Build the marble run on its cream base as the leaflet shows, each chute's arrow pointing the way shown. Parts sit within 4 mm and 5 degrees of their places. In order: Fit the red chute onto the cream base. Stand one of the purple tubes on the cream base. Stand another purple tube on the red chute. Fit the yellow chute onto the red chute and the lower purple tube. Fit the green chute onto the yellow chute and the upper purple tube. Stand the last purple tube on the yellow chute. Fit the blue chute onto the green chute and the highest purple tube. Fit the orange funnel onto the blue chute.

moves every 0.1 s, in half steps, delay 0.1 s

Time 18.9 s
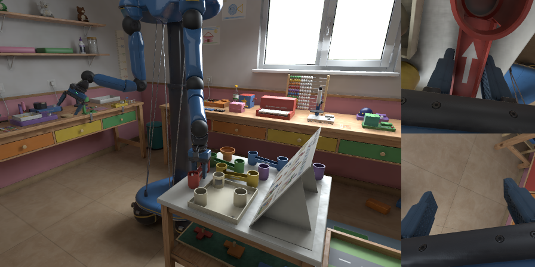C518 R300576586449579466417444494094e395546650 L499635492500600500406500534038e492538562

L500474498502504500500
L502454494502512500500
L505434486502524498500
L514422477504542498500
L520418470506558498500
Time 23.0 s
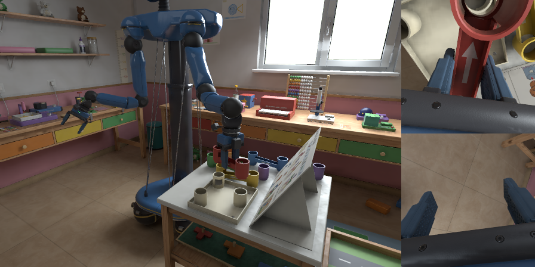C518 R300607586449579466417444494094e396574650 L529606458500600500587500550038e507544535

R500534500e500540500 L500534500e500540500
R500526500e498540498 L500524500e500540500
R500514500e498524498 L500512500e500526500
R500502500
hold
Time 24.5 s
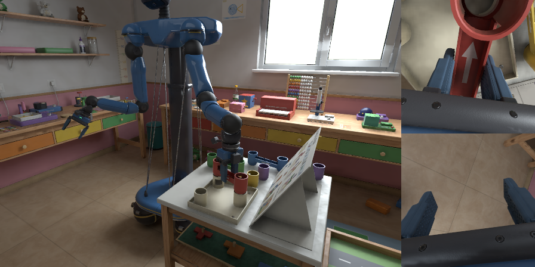C518 R301614585449579466417444494094e395584650 L528620458499600501587500549038e507554534

L500514500
L500514500500500500500
L500518498
L500524498
L500528498
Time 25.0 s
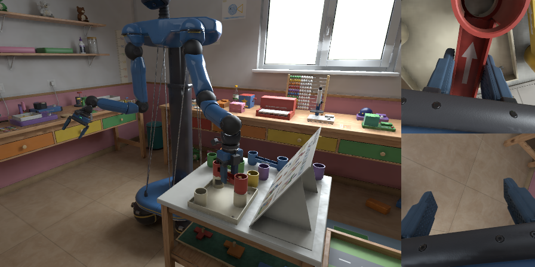C518 R300614586449579465417444495094e395584650 L528621458500600499587500549038e507553534

L500530500
hold
hold
L498530500
L498534500
L500536500
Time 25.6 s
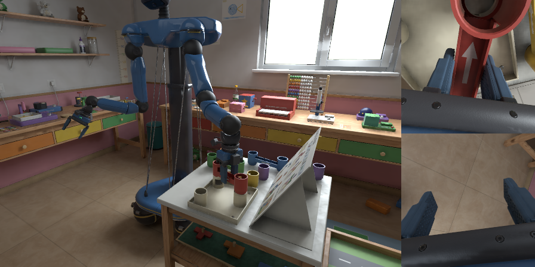C518 R300614586449579465417444495094e395584650 L528621458500600499587500549038e507553534

L500538500
L500540500
L500542500
L498544500
hold
hold
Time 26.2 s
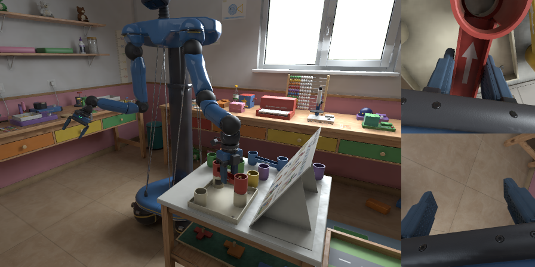C518 R300614587449579465417444495094e395584650 L528621458501600498587500549038e507553534

hold
L500546502508500505500
L500546504
L498538506506500502500
L497538508506500502500
L497540510508500503500
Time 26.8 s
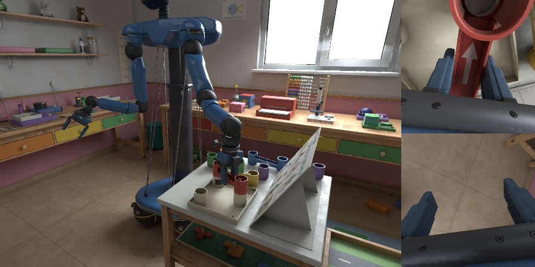C518 R300614586449579465417444495094e395584649 L528622458499600500587501549038e507552532

hold
hold
L500520506502500502500
L502504504500500500517
L502500502
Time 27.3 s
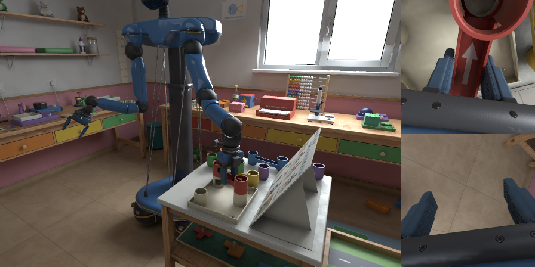C518 R300614586449579466417444494094e395584650 L528622458499600501587501549038e507553534

L502500502
hold
R500500502
hold
hold
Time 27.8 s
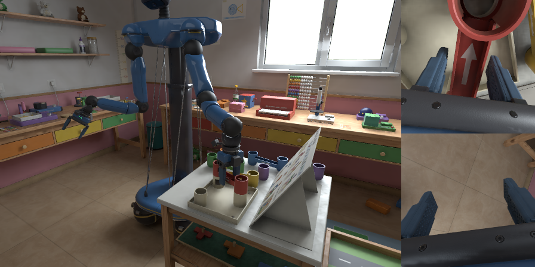C518 R300614586449579466417444494094e395584650 L529622458499600501587501549055e507553534

hold
hold
L500488500
L500474502498496500500
L504456504496488500500
